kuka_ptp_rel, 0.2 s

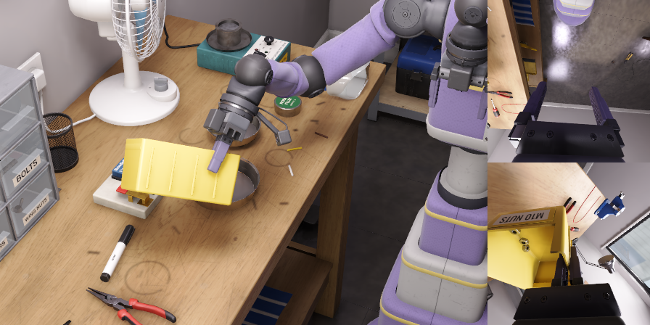R joints 19 45 16 101 43 -75 47, 433 -385 193, 77 -8 -63, 52 66 55, 3. L joints 122 15 -84 99 120 -98 87, 277 -20 325, 0 0 -100, 0 100 0, 68. Torso joints 443. Camera 1372 116 1072, -70 -33 -64, -42 91 -1

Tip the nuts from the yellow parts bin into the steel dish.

R: PTP_REL {A1 -3.27, A2 -3.14, A3 4.51, A4 2.52, A5 -4.00, A6 3.73, A7 4.55}
R: GRIP(0.0)
